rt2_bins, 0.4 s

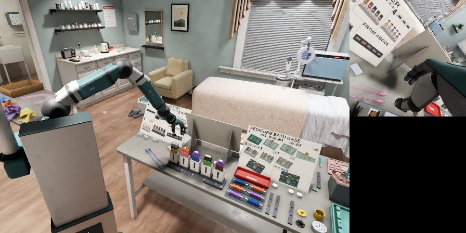R 98 -648 213, -15 -4 -99, 25 -97 0, 47, tips 15 16 124, 21 78 125, 4 78 125. Base. Camera -899 -54 958, 77 -43 -46, -49 -87 1

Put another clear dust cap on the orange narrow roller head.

0 127 128 128 128 127 128 130 128 128 128 128 128 128 128 128 128 155 129 140
